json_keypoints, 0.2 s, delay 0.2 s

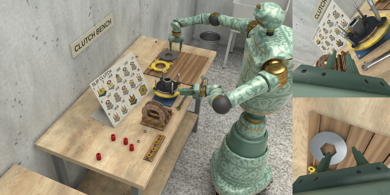R 523 -559 63, 0 0 -100, -99 -16 0, 66. L 494 67 132, 94 -22 -26, -32 -37 -87, 30. Base. Camera 592 1529 1273, 6 -77 -63, -100 -7 -1
{"right": {"points": [523.3, -559.0, 183.0, 565.1, -552.0, 62.8, 480.6, -566.1, 63.1]}, "left": {"points": [381.5, 93.5, 163.1, 486.3, 57.9, 110.3, 502.6, 76.3, 154.4]}, "base": [0.0, 0.0, 0.000]}

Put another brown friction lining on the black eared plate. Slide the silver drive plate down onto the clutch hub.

{"right": {"points": [523.6, -558.9, 183.4, 565.5, -552.0, 63.3, 481.0, -566.3, 63.5]}, "left": {"points": [401.7, 124.4, 183.2, 500.4, 88.8, 119.7, 521.0, 117.3, 155.8]}, "base": [0.1, -0.1, 0.000]}
